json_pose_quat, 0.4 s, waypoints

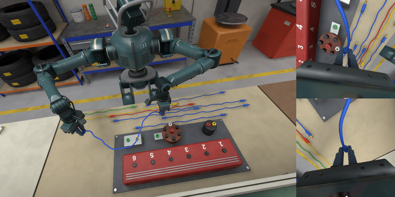R 490 -342 195, 10 1 -100, 95 -31 9, 14. L 440 107 184, 7 -4 -100, -99 -10 -7, 14. Base. Camera 867 16 832, -65 3 -76, 14 99 -8
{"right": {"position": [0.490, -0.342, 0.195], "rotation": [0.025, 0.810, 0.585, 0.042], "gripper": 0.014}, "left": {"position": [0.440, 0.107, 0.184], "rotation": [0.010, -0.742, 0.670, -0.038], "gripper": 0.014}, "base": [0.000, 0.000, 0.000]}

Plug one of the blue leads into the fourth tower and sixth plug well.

{"right": {"position": [0.585, -0.221, 0.201], "rotation": [-0.084, 0.822, 0.529, 0.195], "gripper": 0.000}, "left": {"position": [0.511, 0.167, 0.188], "rotation": [-0.117, -0.746, 0.632, -0.175], "gripper": 0.000}}
